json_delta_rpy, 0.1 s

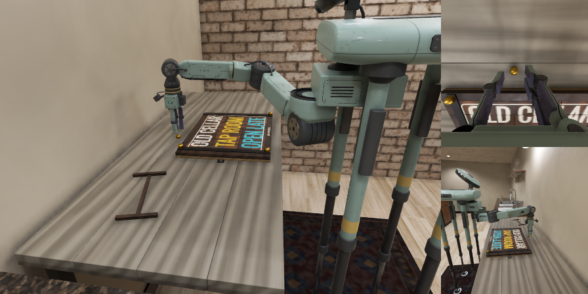R 745 -225 51, 0 0 -100, 0 -100 0, 40. Base. Camera 331 846 479, 19 -89 -42, -98 -19 -4

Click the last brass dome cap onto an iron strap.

{"arm": {"position": {"x": 0.1, "y": 0.4, "z": -5.6}}}
